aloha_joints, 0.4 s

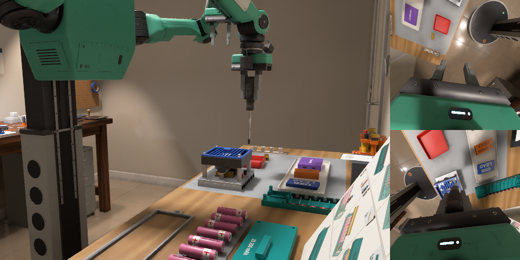R joints 113 -10 -130 75 -50 59 163, 586 125 258, -1 0 -100, 99 -14 -1, 29. L joints 99 73 -74 129 108 -107 -15, 405 337 441, 0 -1 -100, -96 -28 0, 45. Torso joints 788. Base. Camera 877 -852 309, -43 89 -15, 90 44 -1
[1.734, 1.276, -1.291, 2.249, 1.893, -1.867, -0.262, 0.41, 1.974, -0.177, -2.264, 1.306, -0.876, 1.032, 2.844, 0.26, 0.788, 0.000, 0.000, 0.000]

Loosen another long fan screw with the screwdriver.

[1.734, 1.276, -1.291, 2.249, 1.893, -1.867, -0.262, 0.41, 1.953, -0.182, -2.276, 1.303, -0.894, 1.010, 2.829, 0.00, 0.788, 0.000, 0.000, 0.000]
